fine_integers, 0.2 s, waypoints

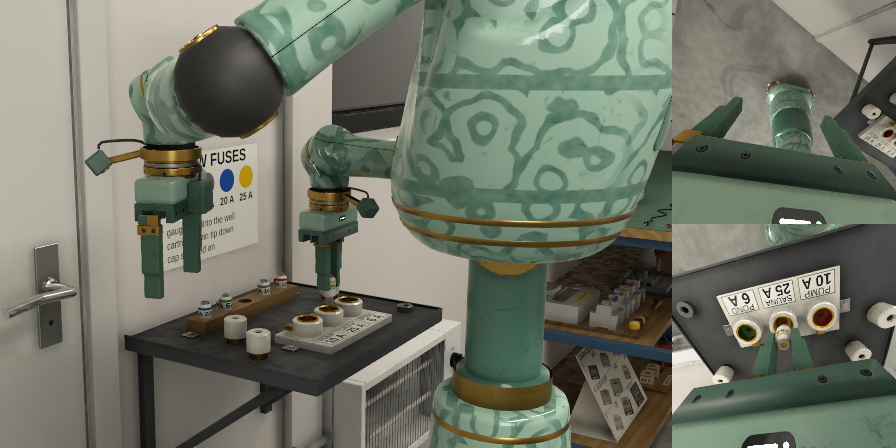R 287 -276 986, 0 -1 -100, 33 95 -1, 20. L 386 143 1096, 0 0 -100, 0 -100 0, 110. Base. Camera -5 1125 1369, 19 -96 -20, -98 -20 1
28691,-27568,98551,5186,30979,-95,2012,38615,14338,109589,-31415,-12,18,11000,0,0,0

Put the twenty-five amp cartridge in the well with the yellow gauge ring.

28691,-27568,98151,5009,31010,-158,1236,38618,14297,109503,-31418,-25,9,11000,23,24,-1
